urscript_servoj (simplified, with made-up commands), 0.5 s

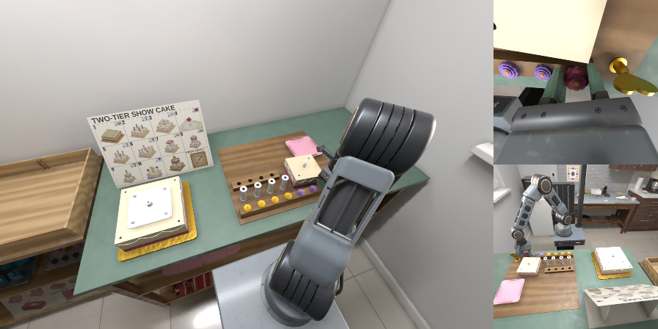R joints 51 24 117 12 36 -75, 338 -302 68, 14 3 -99, 25 -97 0, 38. Torso joints 457. Base. Camera 14 141 683, 63 -21 -75, -32 -95 0
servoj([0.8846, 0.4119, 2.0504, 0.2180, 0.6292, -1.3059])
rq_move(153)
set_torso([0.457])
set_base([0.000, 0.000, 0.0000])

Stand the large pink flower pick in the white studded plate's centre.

servoj([0.7729, 0.2415, 2.1561, 0.1937, 0.6808, -1.1795])
rq_move(169)
